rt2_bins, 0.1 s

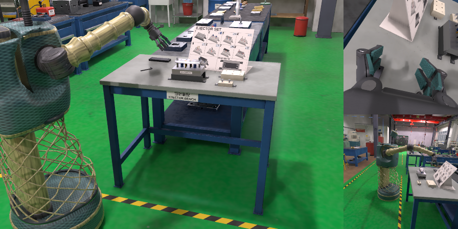R 974 -19 133, 32 -58 -75, -87 -49 1, 90. Base. Camera -621 -1765 706, 62 66 -42, 72 -69 -3

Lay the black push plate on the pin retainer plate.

0 134 146 121 127 129 122 48 128 128 128
